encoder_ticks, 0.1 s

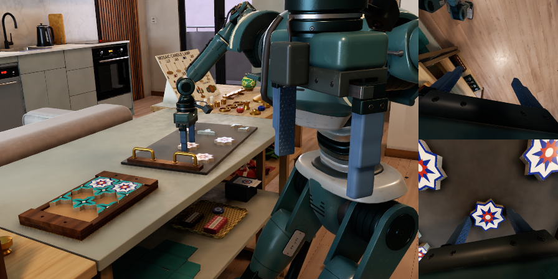R joints 53 116 -101 106 95 -43 23, 149 -583 27, -1 0 -100, 59 81 0, 78. L joints 2 109 12 100 111 -100 13, 358 472 339, 0 0 -100, 0 100 0, 110. Torso joints 391. Base. Camera 589 792 479, -34 -89 -29, -93 36 -3
2653,3365,897,3257,3131,1553,2306,78,2066,3283,2185,3184,3310,914,2199,110,391,0,0,2048

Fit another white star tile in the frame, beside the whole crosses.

2653,3365,897,3257,3131,1553,2305,61,2067,3283,2185,3184,3310,914,2199,110,391,0,0,2048
